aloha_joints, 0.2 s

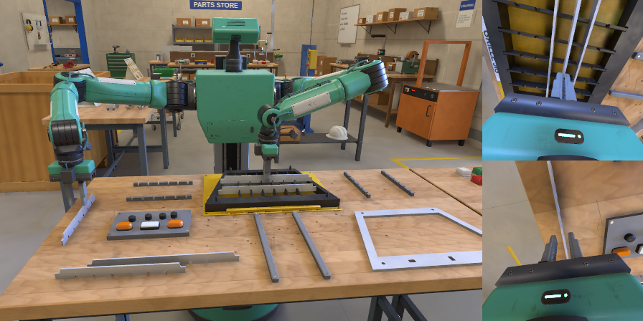R joints 113 66 -124 90 -81 78 19, 589 -507 56, 0 0 -100, 0 100 0, 24. L joints 110 30 -113 121 99 -70 -4, 457 79 64, 0 -1 -100, 100 0 0, 3. Torso joints 585. Base. Camera 1516 -127 509, -93 10 -34, 11 99 1
[1.918, 0.516, -1.968, 2.104, 1.724, -1.221, -0.071, 0.03, 1.980, 1.157, -2.158, 1.564, -1.407, 1.362, 0.340, 0.22, 0.585, 0.000, 0.000, 0.000]

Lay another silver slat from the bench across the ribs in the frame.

[1.902, 0.514, -1.973, 2.100, 1.707, -1.208, -0.068, 0.00, 1.980, 1.157, -2.158, 1.565, -1.407, 1.362, 0.340, 0.22, 0.585, 0.000, 0.000, 0.000]
